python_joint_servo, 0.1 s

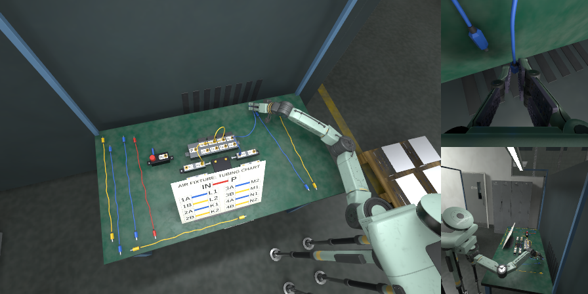R joints 23 83 -77 74 62 -55 55, 987 230 58, 65 36 -66, -12 92 38, 12. Torso joints 597. Base. Camera 277 730 1189, 39 -19 -90, -27 -96 8
arm.servo_j([0.397, 1.456, -1.345, 1.290, 1.075, -0.967, 0.962])
arm.gripper.move(0.012)
torso.move(0.597)
base.move(0.000, 0.000, 0.000)

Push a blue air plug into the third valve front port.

arm.servo_j([0.348, 1.528, -1.301, 1.242, 1.167, -1.117, 1.058])
arm.gripper.move(0.000)
torso.move(0.598)
